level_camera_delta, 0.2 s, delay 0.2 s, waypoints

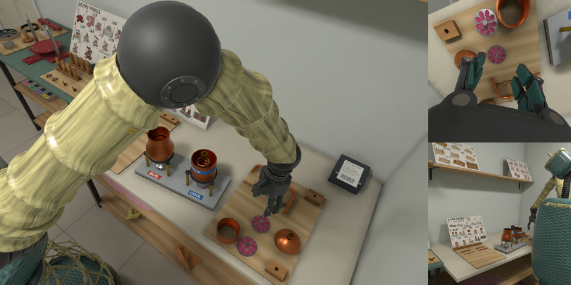R 205 759 471, -1 100 0, -35 -1 94, 63. Base. Camera 913, 4 72 69, 100 -5 0

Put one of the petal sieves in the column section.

R505565496500498499500 B500500500
